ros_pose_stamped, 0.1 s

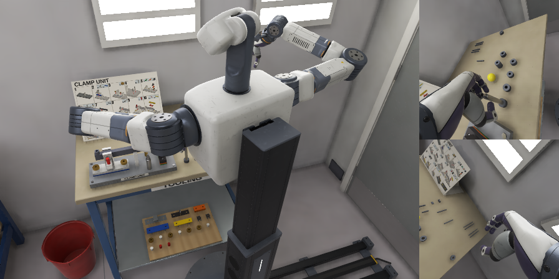R 449 -401 386, 0 -1 -100, 99 17 0, 36, tips 15 21 124, 24 72 125, 6 72 125, -10 40 66, -22 39 59. L 398 -13 81, 0 0 -100, -50 87 0, 13, tips 17 -27 106, 18 -66 108, 6 -44 74, -10 -40 66, -21 -39 60. Base. Camera -554 495 1015, 64 -43 -63, -55 -84 2
right_pose: {position: {x: 0.4494, y: -0.4008, z: 0.3856}, orientation: {x: 0.644, y: 0.765, z: -0.002, w: 0.003}}
right_gripper: {position: 0.0356}
right_thumb: {thumb_x: 0.0147, thumb_y: 0.0215, thumb_z: 0.1244}
right_index: {index_x: 0.0238, index_y: 0.0721, index_z: 0.1252}
right_middle: {middle_x: 0.0065, middle_y: 0.0721, middle_z: 0.1254}
right_ring: {ring_x: -0.0099, ring_y: 0.0404, ring_z: 0.0658}
right_little: {little_x: -0.0216, little_y: 0.0389, little_z: 0.0593}
left_pose: {position: {x: 0.3977, y: -0.0129, z: 0.0807}, orientation: {x: 0.257, y: -0.966, z: 0.001, w: 0.002}}
left_gripper: {position: 0.0131}
left_thumb: {thumb_x: 0.0171, thumb_y: -0.0269, thumb_z: 0.1062}
left_index: {index_x: 0.0175, index_y: -0.0664, index_z: 0.1081}
left_middle: {middle_x: 0.0062, middle_y: -0.0436, middle_z: 0.0744}
left_ring: {ring_x: -0.0100, ring_y: -0.0403, ring_z: 0.0662}
left_little: {little_x: -0.0215, little_y: -0.0395, little_z: 0.0598}
base: {forward: 0.0000, left: 0.0000, turn_left: 0.000}

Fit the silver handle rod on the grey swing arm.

right_pose: {position: {x: 0.4495, y: -0.4008, z: 0.3856}, orientation: {x: 0.644, y: 0.765, z: -0.002, w: 0.003}}
right_gripper: {position: 0.0357}
right_thumb: {thumb_x: 0.0148, thumb_y: 0.0207, thumb_z: 0.1244}
right_middle: {middle_x: 0.0065, middle_y: 0.0720, middle_z: 0.1254}
right_little: {little_x: -0.0213, little_y: 0.0388, little_z: 0.0593}
left_pose: {position: {x: 0.3979, y: -0.0127, z: 0.0807}, orientation: {x: 0.257, y: -0.966, z: 0.001, w: 0.002}}
left_gripper: {position: 0.0082}
left_thumb: {thumb_x: 0.0171, thumb_y: -0.0319, thumb_z: 0.1062}
left_index: {index_x: 0.0176, index_y: -0.0614, index_z: 0.1081}
left_middle: {middle_x: 0.0063, middle_y: -0.0436, middle_z: 0.0746}
left_ring: {ring_x: -0.0100, ring_y: -0.0402, ring_z: 0.0664}
left_little: {little_x: -0.0212, little_y: -0.0396, little_z: 0.0598}
base: {forward: 0.0000, left: -0.0001, turn_left: 0.000}
